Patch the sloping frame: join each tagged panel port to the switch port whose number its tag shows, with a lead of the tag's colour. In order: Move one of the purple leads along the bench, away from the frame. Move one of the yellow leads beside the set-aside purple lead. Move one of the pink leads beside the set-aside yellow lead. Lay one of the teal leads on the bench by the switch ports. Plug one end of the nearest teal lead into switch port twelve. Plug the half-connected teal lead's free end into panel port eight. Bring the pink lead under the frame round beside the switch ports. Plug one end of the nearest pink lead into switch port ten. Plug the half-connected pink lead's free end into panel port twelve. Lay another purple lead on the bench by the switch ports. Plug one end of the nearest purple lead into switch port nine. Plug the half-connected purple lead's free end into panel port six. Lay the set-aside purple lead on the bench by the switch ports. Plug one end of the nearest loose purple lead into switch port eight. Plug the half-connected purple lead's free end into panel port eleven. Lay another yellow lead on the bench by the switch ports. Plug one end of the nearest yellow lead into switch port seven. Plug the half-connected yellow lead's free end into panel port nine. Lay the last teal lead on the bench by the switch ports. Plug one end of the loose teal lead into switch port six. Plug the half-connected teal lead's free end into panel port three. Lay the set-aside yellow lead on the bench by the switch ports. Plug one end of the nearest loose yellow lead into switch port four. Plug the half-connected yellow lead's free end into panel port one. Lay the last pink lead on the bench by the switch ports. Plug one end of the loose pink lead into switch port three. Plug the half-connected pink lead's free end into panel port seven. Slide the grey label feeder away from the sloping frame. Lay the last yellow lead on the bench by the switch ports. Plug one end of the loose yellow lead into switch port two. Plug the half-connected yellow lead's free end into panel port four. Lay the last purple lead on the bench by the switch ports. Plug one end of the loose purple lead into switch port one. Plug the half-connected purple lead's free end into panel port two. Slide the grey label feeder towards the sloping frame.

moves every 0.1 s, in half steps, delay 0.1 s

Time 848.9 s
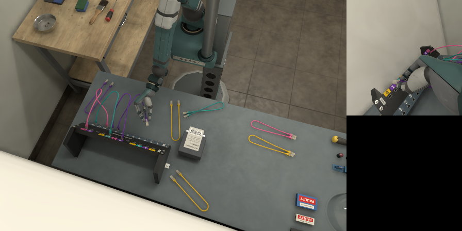C568 R457756349520537409402502479002t515534625i516557626m507545564e494664445

R478498510
R491498504501502502500
hold
hold
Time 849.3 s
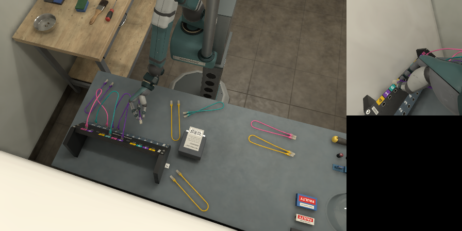C568 R450756351516537409401502484002t516534625i516557627m507545564e492664445

B499500500
B492500500
B478500500
B463500500
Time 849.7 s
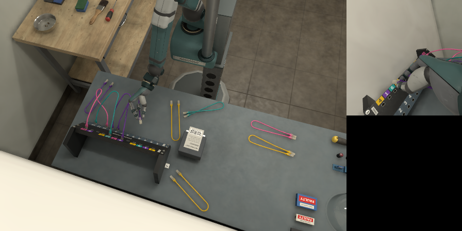C568 R450756351516538409401501484002t516534625i516557627m507545564e493664445

B450500501
B442500501
B440500501
B443500500
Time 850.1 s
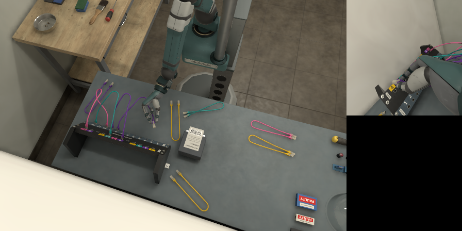C568 R469756345516538409401501483002t516534625i516557627m507545564e511664439

B450500500
B462500500
B477500500
hold
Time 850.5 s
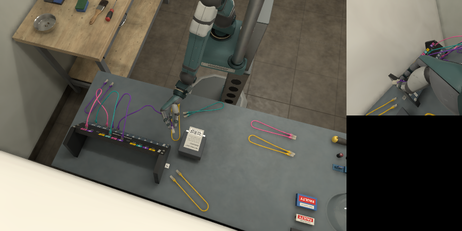C568 R487756339516538409401501484002t516535624i516557627m507545564e531664433

hold
hold
Rt501508498
hold
